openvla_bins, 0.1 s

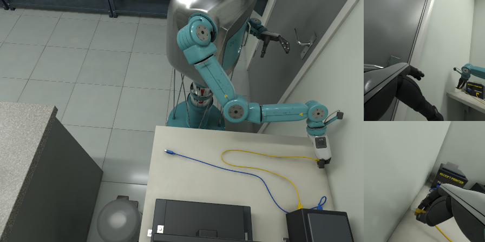R 555 153 936, 36 53 77, -9 84 -54, 8, tips 15 35 125, 22 57 126, 4 59 125. L 470 -348 1197, -4 98 -21, -85 8 52, 96, tips 15 12 123, 21 -106 124, 4 -106 125. Base. Camera 936, 3 -49 -87

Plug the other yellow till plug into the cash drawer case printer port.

128 128 128 128 128 128 0 128 124 130 129 141 132 128 136 130 128 128 128 128 128 128 255 128 128 128 128 128 128 128 128 128 128 128 128
